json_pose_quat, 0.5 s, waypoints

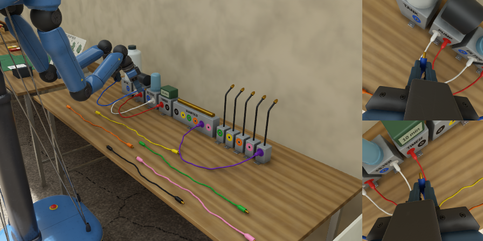R 561 -103 168, 36 -16 -92, -40 -92 1, 14. L 562 123 168, 37 16 -92, 39 -92 0, 14. Base. Camera -428 -1601 822, 59 69 -43, 76 -65 0
{"right": {"position": [0.561, -0.103, 0.168], "rotation": [0.045, 0.959, -0.200, 0.196], "gripper": 0.014}, "left": {"position": [0.562, 0.123, 0.168], "rotation": [0.042, -0.959, -0.197, -0.201], "gripper": 0.014}, "base": [0.000, 0.000, 0.000]}

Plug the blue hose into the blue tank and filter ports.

{"right": {"position": [0.618, -0.018, 0.119], "rotation": [0.009, 0.986, -0.043, 0.162], "gripper": 0.000}, "left": {"position": [0.621, 0.203, 0.118], "rotation": [0.006, -0.983, -0.041, -0.180], "gripper": 0.000}}
